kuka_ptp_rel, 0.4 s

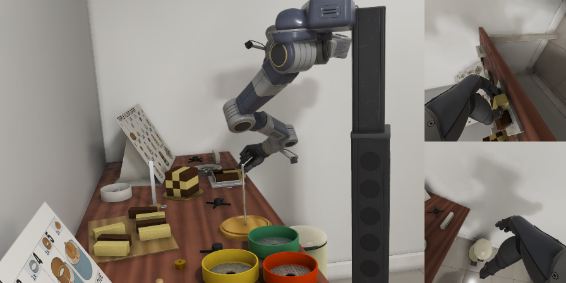R joints 97 93 -72 133 67 -106 104, 319 -406 346, 12 5 -99, 29 -96 -2, 96, tips 15 -12 123, 21 106 124, 4 106 125, -13 107 122, -28 104 102. L joints -35 50 -101 62 -2 -84 51, 369 -175 38, 65 43 -63, -55 84 2, 23, tips 14 -27 124, 24 -65 125, 6 -66 125, -10 -42 59, -22 -40 54. Torso joints 670. Base. Camera -161 1474 515, 36 -91 -20, -93 -35 -7

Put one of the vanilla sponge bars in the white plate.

L: PTP_REL {A1 -0.12, A2 -0.18, A3 0.02, A4 -0.52, A5 -0.13, A6 0.39, A7 0.14}
L: GRIP(8.7)
L: SET_thumb({thumb_x 0.3, thumb_y 0.9, thumb_z 0.8})
